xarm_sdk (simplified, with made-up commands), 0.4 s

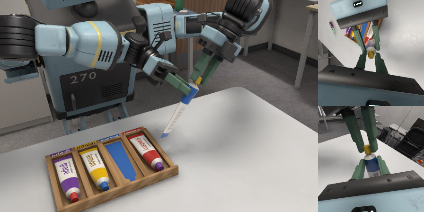R 514 149 179, 84 39 -38, 54 -69 48, 36. L 521 176 211, -1 -58 -81, -11 81 -58, 25. Base. Camera 1117 -204 553, -78 35 -51, 43 90 -5
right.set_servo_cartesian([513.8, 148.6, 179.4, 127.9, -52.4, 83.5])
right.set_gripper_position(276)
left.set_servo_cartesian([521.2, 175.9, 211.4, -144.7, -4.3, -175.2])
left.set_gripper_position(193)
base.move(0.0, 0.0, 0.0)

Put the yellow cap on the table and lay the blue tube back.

right.set_servo_cartesian([513.7, 148.4, 180.3, 127.7, -52.3, 83.7])
right.set_gripper_position(232)
left.set_servo_cartesian([520.3, 175.4, 212.4, -144.7, 2.3, -184.5])
left.set_gripper_position(77)
